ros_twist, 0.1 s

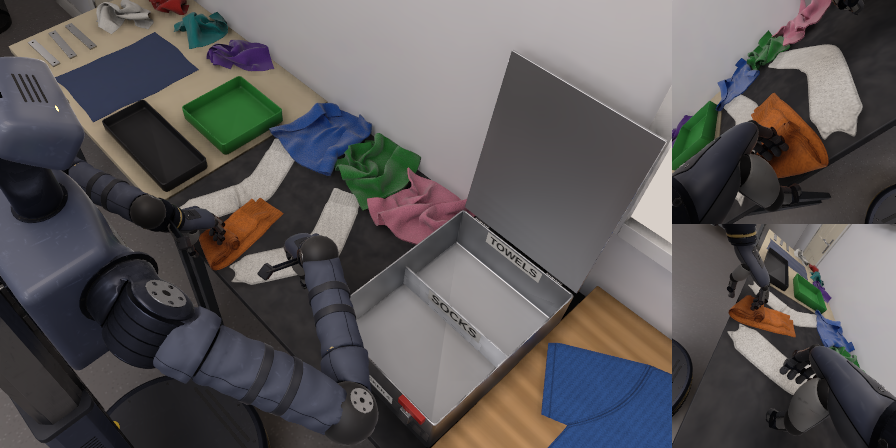R 422 -112 904, 0 0 -100, 36 93 0, 53, tips 15 13 124, 21 81 125, 4 81 125, -12 81 122, -27 82 109. L 336 137 828, -4 0 -100, -100 2 4, 50, tips 15 -14 124, 21 -80 126, 4 -79 126, -12 -80 122, -28 -82 109. Base. Camera -26 -738 2062, 41 46 -79, 73 -68 -1

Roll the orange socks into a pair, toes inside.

right_twist: {linear: {x: 0.000, y: 0.000, z: 0.000}, angular: {x: 0.00, y: 0.00, z: 0.00}}
right_gripper: {position: 0.053}
right_thumb: {thumb_x: 0.000, thumb_y: 0.000, thumb_z: 0.000}
right_index: {index_x: 0.000, index_y: 0.000, index_z: 0.000}
right_middle: {middle_x: 0.000, middle_y: 0.000, middle_z: 0.000}
right_ring: {ring_x: 0.000, ring_y: 0.000, ring_z: 0.000}
right_little: {little_x: 0.000, little_y: 0.000, little_z: 0.000}
left_twist: {linear: {x: 0.000, y: 0.000, z: 0.000}, angular: {x: 0.00, y: 0.00, z: 0.00}}
left_gripper: {position: 0.049}
left_thumb: {thumb_x: 0.000, thumb_y: 0.000, thumb_z: 0.000}
left_index: {index_x: 0.000, index_y: 0.000, index_z: 0.000}
left_middle: {middle_x: 0.000, middle_y: 0.000, middle_z: 0.000}
left_ring: {ring_x: 0.000, ring_y: 0.000, ring_z: 0.000}
left_little: {little_x: 0.000, little_y: 0.000, little_z: 0.000}
cmd_vel: {linear: {x: 0.000, y: 0.000}, angular: {z: 0.00}}
